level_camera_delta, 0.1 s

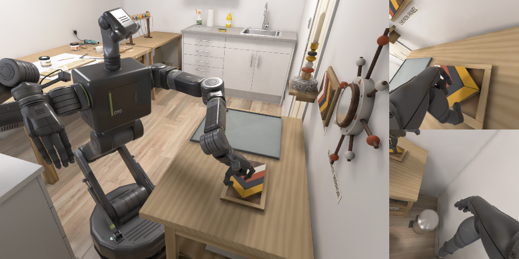R -359 405 532, 0 100 0, 71 0 -71, 96, tips 15 -12 123, 21 106 124, 4 106 125, -13 107 122, -28 104 102. L 174 623 643, 1 100 -4, -91 -1 -41, 28, tips 15 -17 107, 16 -76 107, 7 -43 69, -10 -40 61, -21 -40 55. Base. Camera 663, 1 53 85, 100 -2 0

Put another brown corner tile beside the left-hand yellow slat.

R500500500 L497483513500516500502t500501499i499498500m499499504r500500502l500500502 B500500500
